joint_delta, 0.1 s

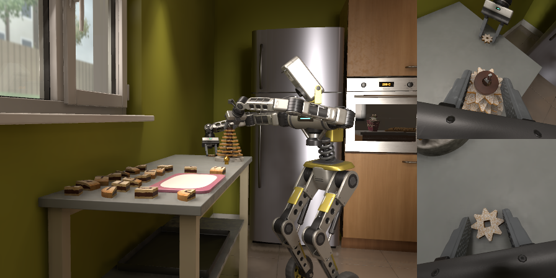R joints 77 87 -94 58 -39 82 -102, 378 -549 837, 29 60 -74, 90 -44 0, 49. L joints 103 -15 -93 51 -43 54 -46, 428 -287 1016, -15 -75 -64, -98 20 0, 47. Torso joints 316. Base. Camera 1834 1615 1072, -55 -83 -5, -83 55 1

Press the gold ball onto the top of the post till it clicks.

R529513530529466514557497 L508547499550497493515500 B500500500
